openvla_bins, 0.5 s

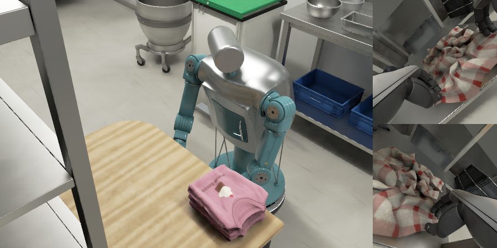R -167 447 1903, -3 80 60, -89 26 -38, 27, tips 16 27 124, 21 69 125, 4 70 125. L -10 537 1788, -1 79 62, 74 -41 53, 0, tips 16 -42 123, 22 -57 125, 4 -56 125. Base. Camera 1848, 0 -78 -62

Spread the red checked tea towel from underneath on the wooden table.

128 128 128 128 128 128 0 130 143 123 128 118 126 128 122 127 128 128 128 128 128 128 0 128 128 128 128 128 128 128 128 128 128 128 128
